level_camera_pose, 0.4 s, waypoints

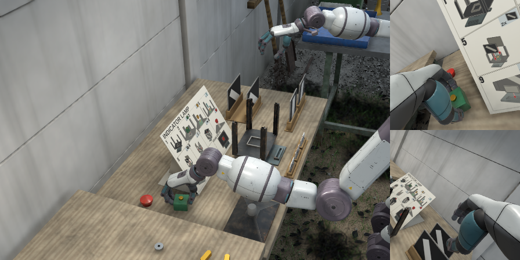R 295 932 1930, -43 90 -1, -90 -43 -1, 52, tips 22 22 153, 33 94 155, 9 95 154. L -132 1231 1286, -5 100 1, 99 5 -15, 51, tips 22 -21 153, 34 -92 154, 9 -92 154. Base. Camera 2029, -4 57 82, 100 6 0
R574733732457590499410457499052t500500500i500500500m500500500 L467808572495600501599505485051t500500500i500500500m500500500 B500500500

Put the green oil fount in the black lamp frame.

R574733732457590499410457499053 L490782581495600501597505478036t501483497i499509498m500509498
